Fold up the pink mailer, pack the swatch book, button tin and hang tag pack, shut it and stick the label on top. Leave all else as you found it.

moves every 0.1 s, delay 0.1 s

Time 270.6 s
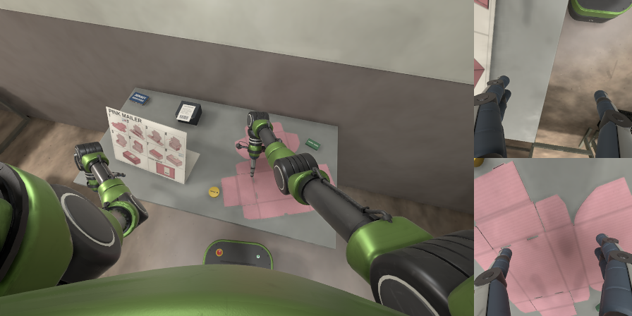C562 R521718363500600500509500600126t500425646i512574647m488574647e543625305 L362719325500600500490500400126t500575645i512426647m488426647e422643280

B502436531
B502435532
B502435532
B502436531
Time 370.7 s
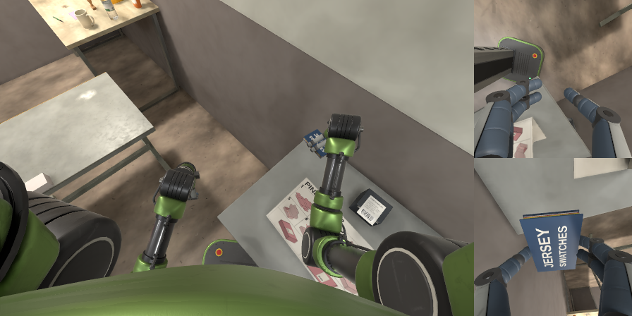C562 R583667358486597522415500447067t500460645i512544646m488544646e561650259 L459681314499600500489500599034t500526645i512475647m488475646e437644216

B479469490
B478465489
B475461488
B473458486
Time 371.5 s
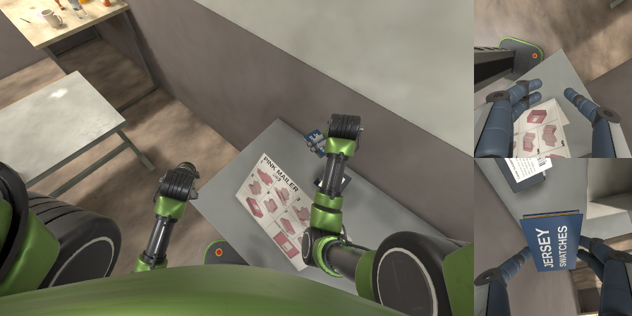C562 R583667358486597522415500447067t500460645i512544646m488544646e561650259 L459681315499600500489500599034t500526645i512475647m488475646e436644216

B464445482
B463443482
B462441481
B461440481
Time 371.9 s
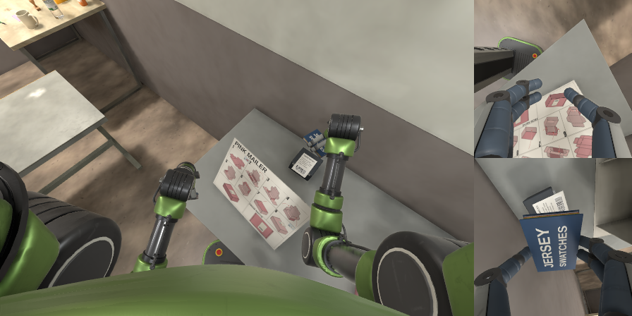C562 R583667358486597522415500447067t500460645i512544646m488544646e561650260 L459681315499600500489500599034t500526645i512475647m488475646e436644217

B460439481
B460438480
B460438480
B459438480
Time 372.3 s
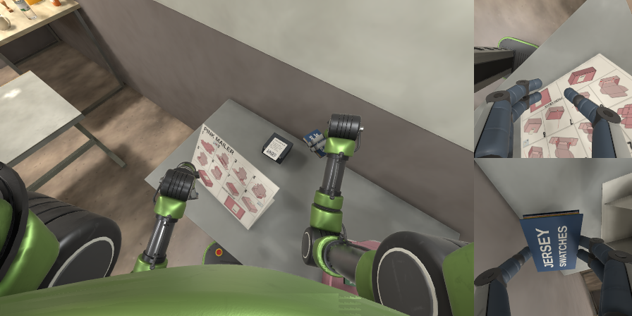C562 R583667358486597522415500447067t500460645i512544646m488544646e561650260 L459681315499600500489500599034t500526645i512475647m488475646e436644217

B459438480
B460439481
B461440481
B462441481
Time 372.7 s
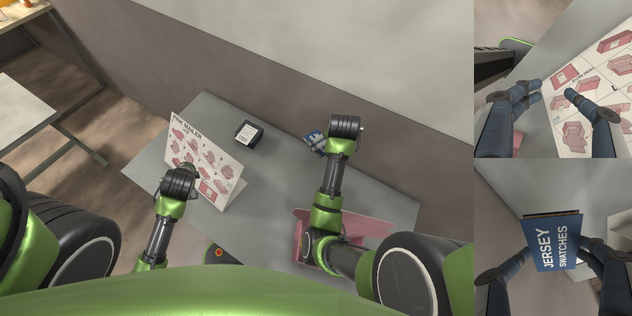C562 R583667358486597522415500447067t500460645i512544646m488544646e560650260 L459681315499600500489500599034t500526645i512475647m488475646e436644217

B463442481
B464444482
B465446483
B466449484
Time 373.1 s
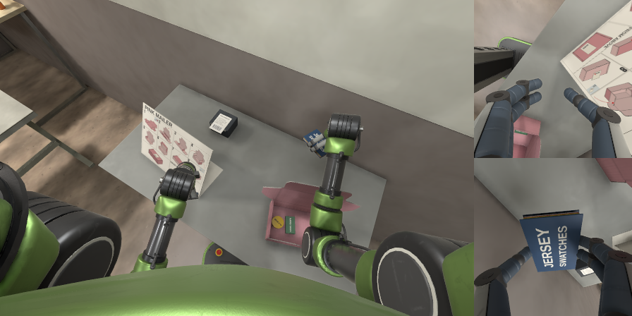C562 R583667358486597522415500447067t500460645i512544646m488544646e560650260 L459681315499600500489500599034t500526645i512475647m488475646e436644217

B468451485
B470454485
B472457486
B475461487
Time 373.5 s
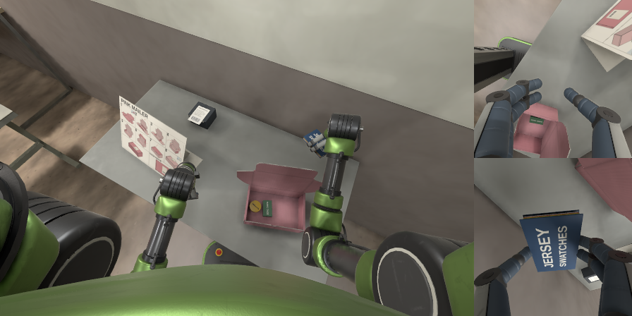C562 R583667358486597522415500447067t500460645i512544646m488544646e560650260 L459680315499600500489500599034t500526645i512475647m488475646e436644217

B477464489
B479468490
B482471491
B485475492
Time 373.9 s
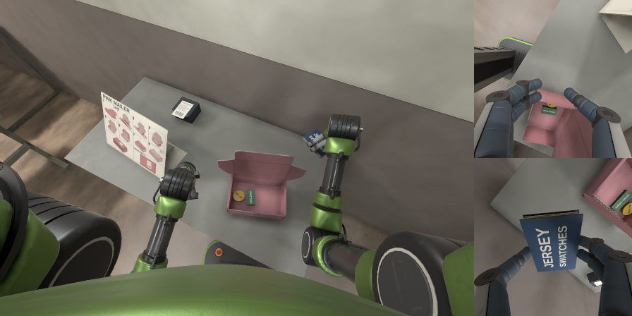C562 R583667358486597522415500447067t500460645i512544646m488544646e560650260 L459681315499600500489500599034t500526645i512475647m488475646e435644217

B487479493
B489484495
B492488496
B495493498
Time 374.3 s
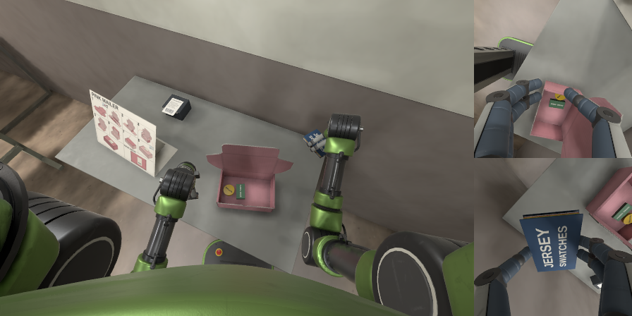C562 R583667358486596522415500447067t500460645i512544646m488544646e560650260 L459680315499600500489500599034t500526645i512475647m488475646e435644217

hold
hold
hold
hold
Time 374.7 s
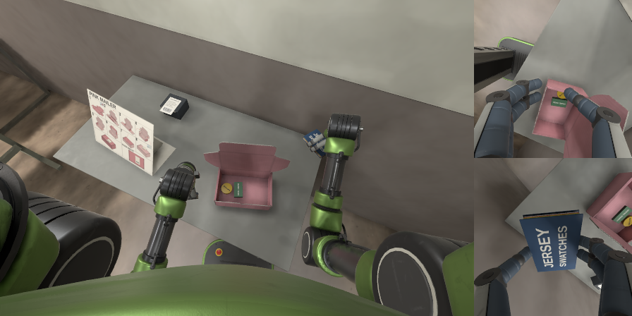C562 R583667358486597522415500447067t500460645i512544646m488544646e560650260 L459681315499600500489500599034t500526645i512475647m488475646e436644217

hold
hold
R488503486501491499500 L502497514497499494500
R474507474502480497500 L504494533493498488500
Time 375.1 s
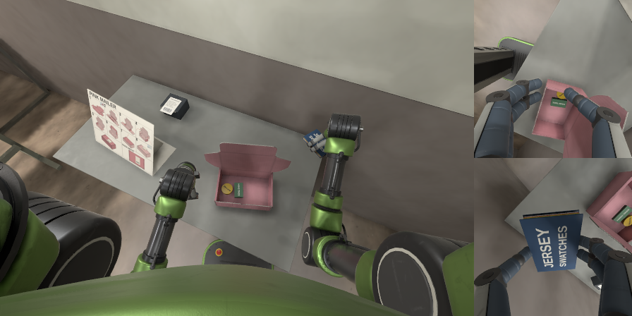C562 R583667358486597522415500447067t500460645i512544646m488544646e561650260 L459681315499600500489500599034t500526645i512475647m488475646e436644217

R458510460504469494500 L505490554489497481500
R448510451505462492500 L505487567487497476500
R442508444506459491500 L505487574486497474500
R440508442506458490500 L505489574486497474500
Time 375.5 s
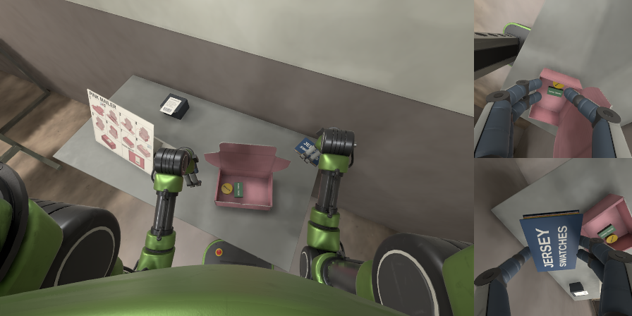C562 R572670348485597521434506425067t500460645i512544646m488544646e557652244 L461679329517598490487513598034t500526645i512475647m488475646e445650236

R438514446505460492500 L506498563488497478500
R437525453503464494500 L506508548491498482500
R440539468500473499500 L504510528495498489500
R444552482496481502500 L503507513
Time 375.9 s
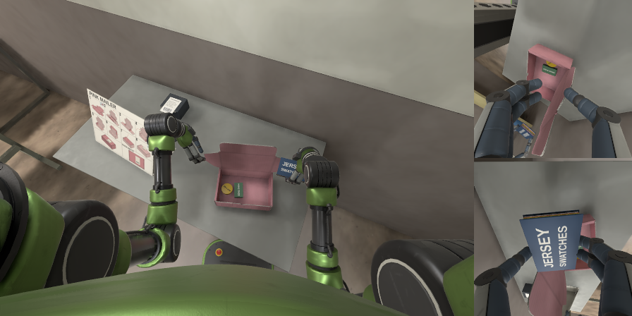C562 R552675330486597520475516404067t500460645i512544646m488544646e558649220 L464677350543587477490530595034t500526645i512475647m488475646e447651265

R449562497493490505500
R452568505490495507500
R458570510490499508500 L500500500
R463569510491500507500
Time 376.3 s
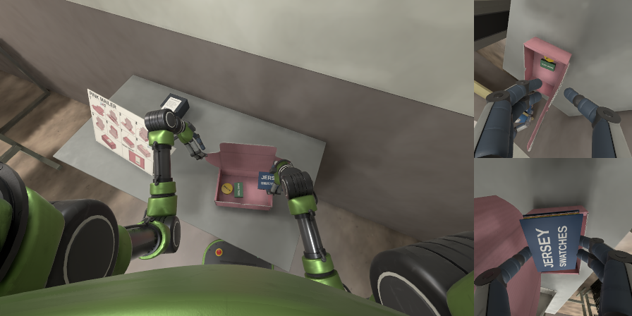C562 R534693327481598511491509401067t500460645i512544646m488544646e562649219 L465679354547585476490533594034t500526645i512475647m488475646e446650269

R475566507494500505500
R486562503
R495558500
R499554499
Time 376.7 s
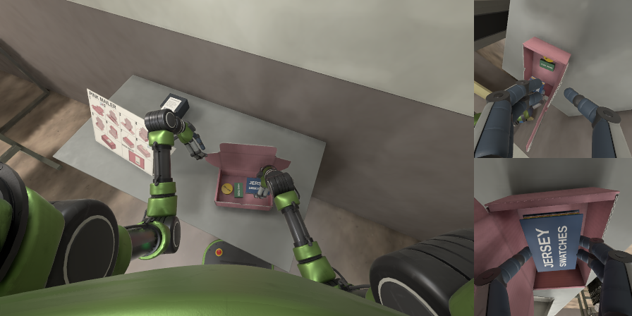C562 R525715329475597503491500400067t500460645i512544646m488544646e561651227 L465679354547585476490532594034t500526645i512475647m488475646e446650268

R500544499
R500532500
R500518500
hold
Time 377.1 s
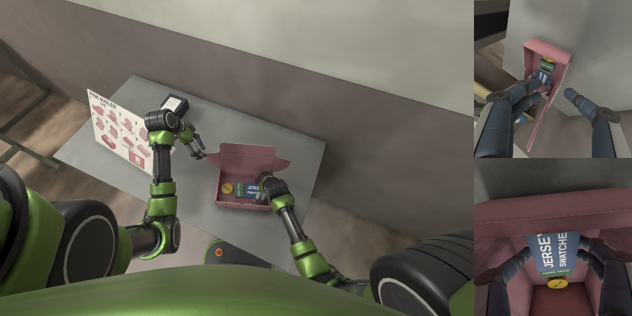C562 R524732329474597502491500400067t500460645i512544646m488544646e560651232 L465679354547585476490532594034t500526645i512475647m488475646e446650268

hold
hold
hold
R500499499t500507500i500494500m500494500
R500496499t500501500i500500501m500500501
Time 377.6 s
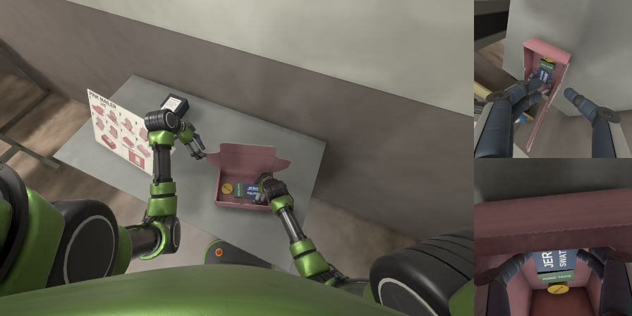C562 R524733329474597503491500400067t500460645i512544646m488544646e560651232 L465679354547585476490532594034t500526645i512475647m488475646e446650268

R500484499t500499500i500502500m500502500
R500470499t500497500i500503500m500503500
R500455499t500496500i500503500m500503500
R500447498i500503500m500503500
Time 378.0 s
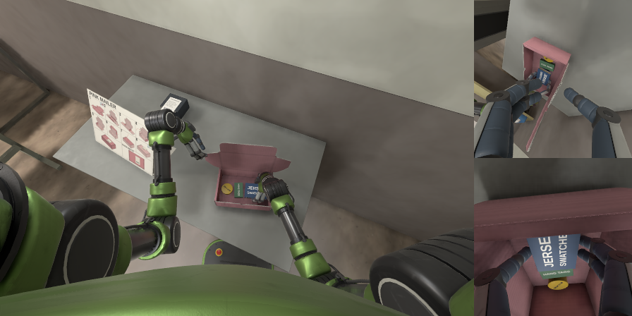C562 R524729329474597503491500400071t500458645i512546647m488546647e560651231 L465679354547585476490532594034t500526645i512475647m488475646e446650268

R500448498t500495500i500500499m500499500
R501454499i500499500m500499500
R501469499
Rt500499500i500499500
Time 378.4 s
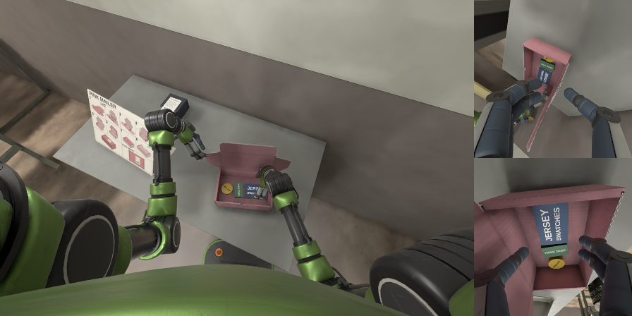C562 R524713329474597503491501400077t500453645i512548646m488547647e561651228 L465679354547585476490532594034t500526645i512475647m488475646e446650268

R500494499
hold
hold
hold
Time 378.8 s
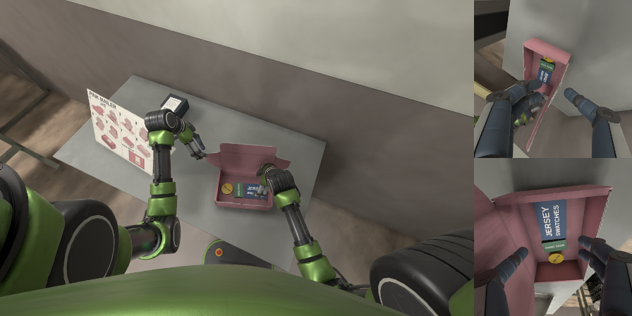C562 R524709329474597503491500400077t500452645i512547647m488547647e561650227 L465679354547585476490532594034t500526645i512475647m488475646e446650268

R509484497502507502500t500509500i500491500m500492500 L500499499
R520468495504515505500t500512500i500488500m500488500 L499499500
R533451492505522507500t500512500i500488500m500488500
R541441492505525508500t500512500i500488500m500488500
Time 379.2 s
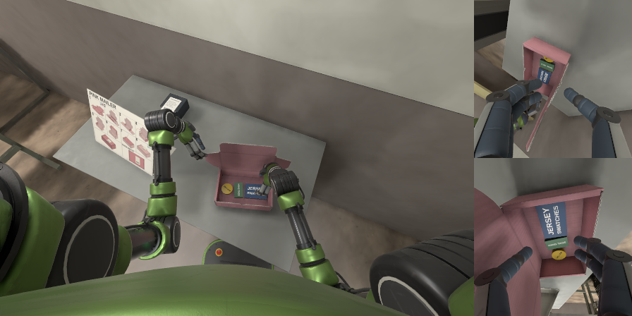C562 R528703328472596507482502402060t500461645i512538647m488539647e562650224 L464679354547585476490532594034t500526645i512475647m488475646e446650268

R549437501501523509500t500511500i500489500m500488500
R554441513494517510500t500503500i500498500m500498500
R557450530486508512500t500507498i500494499m500494499
R556462541480499513500t500501500i500499500m500499500
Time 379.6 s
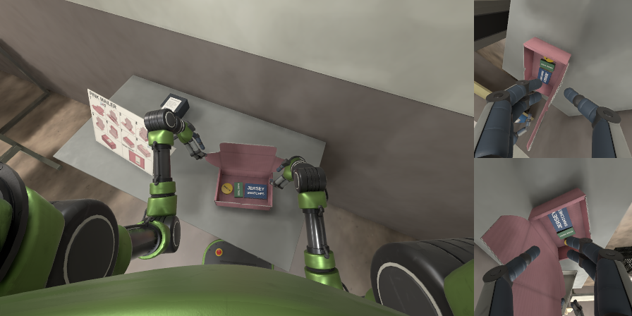C562 R543683331464592514458498409041t500471645i512529647m488530647e558649220 L464679355547585476490532594034t500526645i512475647m488475646e446650269

R546483545478491513500t500506499i500495499m500495499
R533502541480486512500t500501501i500498500m500497500
R519508526487489509500t500503500i500497500m500497500
R509505512t500499501i500500501m500499501
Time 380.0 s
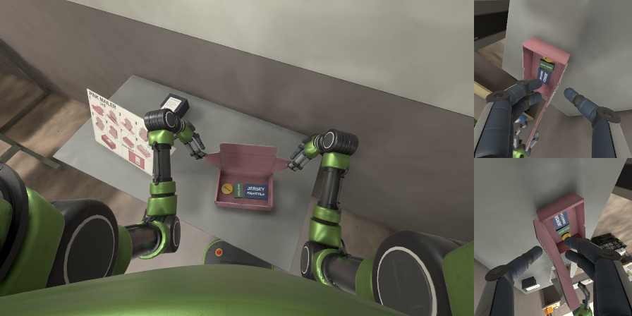C562 R557679343451586489468471410033t500475645i512525646m488525646e559651249 L464679354547585476490532594034t500526645i512475647m488475646e446650268

hold
R500499498500499500500
R499499499
hold
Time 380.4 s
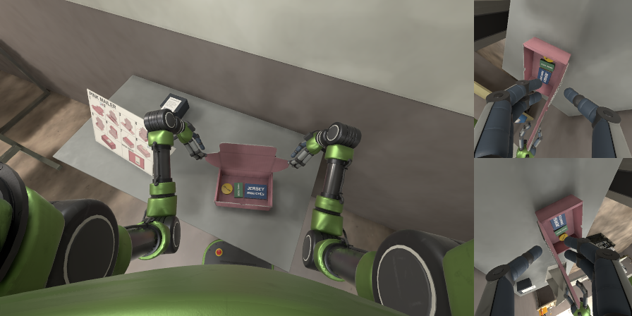C562 R558679345449585485472467410034t500474646i512525647m488525647e561650257 L464679354547585476490532594034t500526645i512475647m488475646e446650268

hold
hold
R500500500 L501499500
hold
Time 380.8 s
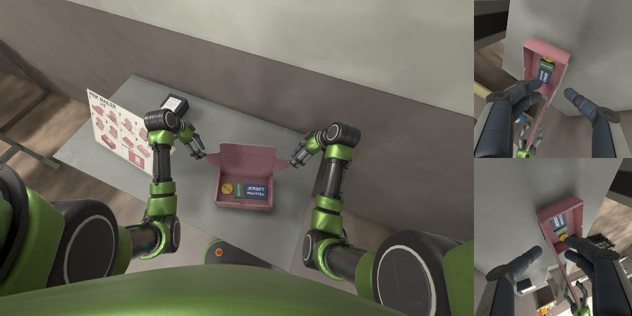C562 R558680345449585485473467410034t500474646i512525647m488525647e561650257 L464679354547585476490532594034t500526645i512475647m488475646e446650268

hold
hold
R497506500t500505500i500495500m500495500 L503507500t500496500i500504500m500504500
R494514501i500494500m500494500 L506515501t500495500i500505500m500505500
